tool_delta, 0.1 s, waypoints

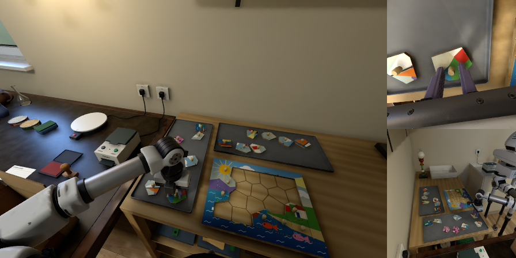R -66 535 293, 0 100 0, 99 0 -17, 27. Base. Camera 562, 0 62 78, 100 0 0

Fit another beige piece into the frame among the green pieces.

R500500501500500500473 B500500500
